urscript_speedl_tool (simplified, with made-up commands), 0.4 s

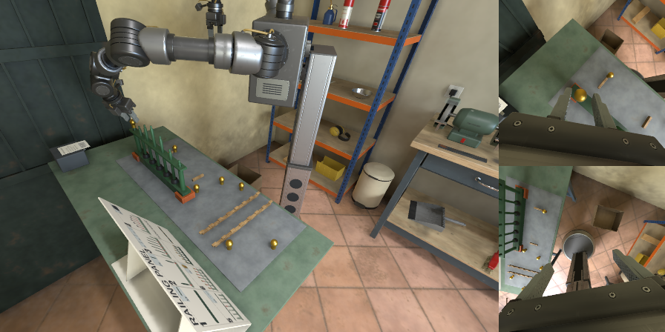R -144 203 1223, 0 100 0, 21 0 98, 110. L -498 487 969, 12 88 46, 97 0 -25, 38. Base. Camera 710, 3 60 80, 100 -6 0

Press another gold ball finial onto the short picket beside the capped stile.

right: speedl(in_tool([0.000, 0.000, 0.000, 0.00, 0.00, 0.00]), a=5)
right: rq_move(0)
left: speedl(in_tool([0.077, 0.112, 0.060, -0.13, -0.29, 0.61]), a=5)
left: rq_move(160)
set_base([0.000, 0.000, 0.000])
